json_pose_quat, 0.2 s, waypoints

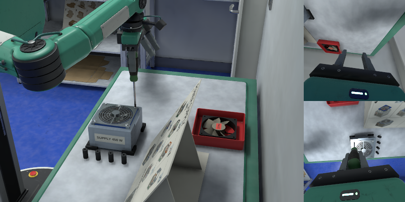R 556 -80 261, 1 0 -100, 11 -99 0, 29. L 563 184 202, 57 -5 -82, 8 100 0, 50. Base. Camera 859 -1146 795, -19 84 -52, 98 22 0
{"right": {"position": [0.556, -0.080, 0.261], "rotation": [0.001, -0.998, -0.055, -0.006], "gripper": 0.029}, "left": {"position": [0.563, 0.184, 0.202], "rotation": [0.300, 0.038, 0.953, -0.014], "gripper": 0.050}, "base": [0.000, 0.000, 0.000]}

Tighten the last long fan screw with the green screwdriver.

{"right": {"position": [0.556, -0.080, 0.259], "rotation": [0.001, -0.998, -0.056, -0.006], "gripper": 0.000}}
